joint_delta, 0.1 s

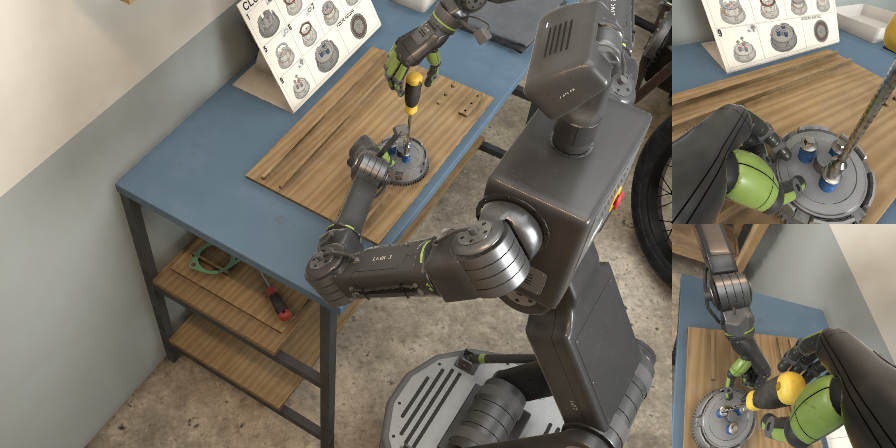R joints 120 71 -115 123 104 -51 -7, 403 -209 274, 1 -1 -100, 57 82 0, 49, tips 15 15 124, 21 79 126, 4 78 125, -13 79 122, -28 81 109. L joints 52 11 -84 85 -146 35 -101, 442 -182 57, -21 -61 -76, -94 33 -1, 10, tips 19 -28 124, 17 -63 125, 7 -44 73, -10 -41 65, -21 -39 59. Torso joints 466. Base. Camera -167 980 1434, 34 -53 -78, -84 -55 1

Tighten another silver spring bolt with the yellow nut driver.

R375471630408647405193500t500500500i500500500m500501500r500500500l500499501 L497498495492501502498503t497501500i499497501m500500500r500500499l500500500 T499 B500500500
